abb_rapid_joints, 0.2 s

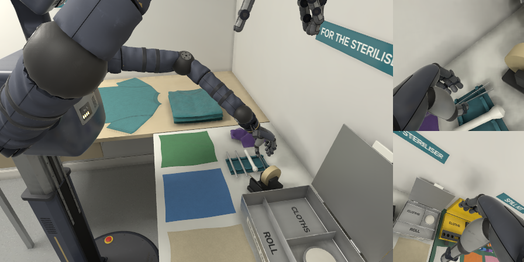R joints 127 26 -78 59 -96 101 -147, 596 -188 1512, 0 0 -100, 100 0 0, 96, tips 15 -12 123, 21 106 124, 4 106 125, -13 107 122, -28 104 102. L joints 81 23 -118 57 59 -40 75, 718 220 909, 0 0 -100, -97 -23 0, 30, tips 15 -24 124, 21 -69 125, 4 -69 125, -12 -70 122, -28 -72 110. Torso joints 813. Base. Camera 496 -663 1611, -6 83 -56, 100 6 -1
T_ROB_R: MoveAbsJ [127.3,25.7,-78.0,58.9,-96.0,100.6,-147.4], vmax, fine, tool0;
T_ROB_R: g_MoveTo 96.0;
T_ROB_R: Set_thumb [14.9,-12.1,123.1];
T_ROB_R: Set_index [21.1,105.6,124.2];
T_ROB_R: Set_middle [3.9,106.3,125.3];
T_ROB_R: Set_ring [-12.6,106.7,121.6];
T_ROB_R: Set_little [-28.2,104.4,102.2];
T_ROB_L: MoveAbsJ [81.4,23.3,-118.1,57.0,58.6,-39.8,74.7], vmax, fine, tool0;
T_ROB_L: g_MoveTo 29.9;
T_ROB_L: Set_thumb [15.1,-24.4,124.3];
T_ROB_L: Set_index [21.0,-69.4,125.5];
T_ROB_L: Set_middle [4.1,-69.3,125.4];
T_ROB_L: Set_ring [-12.4,-70.2,121.6];
T_ROB_L: Set_little [-27.6,-72.1,109.6];
Set_torso [813.4];
Set_base [0.0,0.0,0.0];

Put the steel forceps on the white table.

T_ROB_R: MoveAbsJ [127.3,25.7,-78.0,58.8,-96.0,100.6,-147.4], vmax, fine, tool0;
T_ROB_R: Set_thumb [14.9,-12.0,123.1];
T_ROB_L: MoveAbsJ [79.9,22.5,-117.9,55.0,58.2,-38.8,74.6], vmax, fine, tool0;
T_ROB_L: g_MoveTo 29.8;
T_ROB_L: Set_thumb [15.2,-24.4,124.3];
T_ROB_L: Set_middle [4.1,-68.8,125.4];
T_ROB_L: Set_ring [-12.4,-71.0,121.7];
T_ROB_L: Set_little [-27.6,-72.6,109.5];
Set_base [0.1,0.0,0.0];
